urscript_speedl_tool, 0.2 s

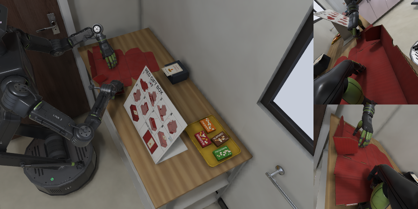R -223 1178 997, 3 99 16, 19 -16 97, 28, tips 16 17 107, 16 76 108, 6 44 74, -10 40 66, -21 39 60. L -306 1172 1260, 2 100 -1, -54 2 84, 93, tips 15 5 124, 22 -102 125, 4 -104 125, -13 -103 122, -28 -101 104. Base. Camera 1188, 2 79 61, 100 -3 0

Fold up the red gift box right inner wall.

speedl(in_tool([0.018, 0.043, -0.096, 0.00, 0.00, 0.00]), a=5) # right
rq_move(183) # right
set_thumb([0.000, 0.000, 0.000]) # right
set_index([0.000, 0.000, 0.000]) # right
set_middle([0.000, 0.000, 0.000]) # right
set_ring([0.000, 0.000, 0.000]) # right
set_little([0.000, 0.000, 0.000]) # right
speedl(in_tool([0.000, 0.000, 0.000, 0.00, 0.00, 0.00]), a=5) # left
rq_move(1) # left
set_thumb([0.000, 0.000, 0.000]) # left
set_index([0.000, 0.000, 0.000]) # left
set_middle([0.000, 0.000, 0.000]) # left
set_ring([0.000, 0.000, 0.000]) # left
set_little([0.000, 0.000, 0.000]) # left
set_base([0.000, 0.000, 0.00])
